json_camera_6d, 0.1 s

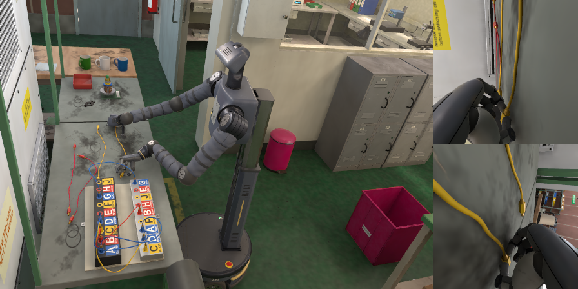R -625 -118 2254, -2 11 99, -100 -5 -2, 6, tips 18 32 107, 18 63 108, 7 43 74, -10 40 66, -22 39 59. L -493 163 1866, -28 92 -28, 95 31 4, 2, tips 18 -35 106, 18 -59 108, 6 -45 63, -10 -42 56, -22 -42 51. Base. Camera 1237, 14 -82 -55
{"right": {"position": [-0.625, -0.118, 2.254], "rotation": [-0.044, 0.993, -0.107, -0.999, -0.046, -0.016], "gripper": 0.006, "thumb": [0.018, 0.032, 0.107], "index": [0.018, 0.063, 0.108], "middle": [0.007, 0.043, 0.074], "ring": [-0.010, 0.040, 0.066], "little": [-0.022, 0.039, 0.059]}, "left": {"position": [-0.493, 0.163, 1.866], "rotation": [-0.119, 0.253, 0.960, 0.952, 0.305, 0.037], "gripper": 0.002, "thumb": [0.018, -0.035, 0.106], "index": [0.018, -0.059, 0.108], "middle": [0.006, -0.045, 0.063], "ring": [-0.010, -0.042, 0.056], "little": [-0.022, -0.042, 0.051]}, "base": [0.000, 0.000, 0.000]}

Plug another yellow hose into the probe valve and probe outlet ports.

{"right": {"position": [-0.624, -0.114, 2.258], "rotation": [-0.053, 0.993, -0.109, -0.998, -0.056, -0.023], "gripper": 0.002, "thumb": [0.018, 0.034, 0.107], "index": [0.019, 0.057, 0.108], "middle": [0.007, 0.043, 0.073], "ring": [-0.010, 0.040, 0.066], "little": [-0.022, 0.039, 0.059]}, "left": {"position": [-0.494, 0.163, 1.867], "rotation": [-0.118, 0.253, 0.960, 0.952, 0.304, 0.037], "gripper": 0.000, "thumb": [0.018, -0.046, 0.100], "index": [0.020, -0.049, 0.102], "middle": [0.006, -0.045, 0.062], "ring": [-0.010, -0.041, 0.057], "little": [-0.021, -0.041, 0.051]}, "base": [0.000, 0.000, 0.000]}
